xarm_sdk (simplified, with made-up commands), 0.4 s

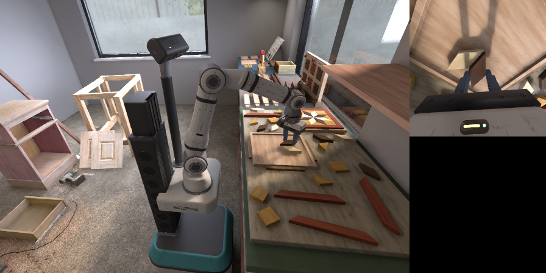R 517 123 69, 9 9 -99, -72 69 0, 37. Base. Camera 247 -730 630, -15 83 -54, 99 14 -5
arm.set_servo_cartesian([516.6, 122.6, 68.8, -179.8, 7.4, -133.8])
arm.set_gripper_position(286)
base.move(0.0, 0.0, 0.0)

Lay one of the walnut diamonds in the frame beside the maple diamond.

arm.set_servo_cartesian([516.7, 121.2, 59.1, -179.8, 7.4, -133.7])
arm.set_gripper_position(209)
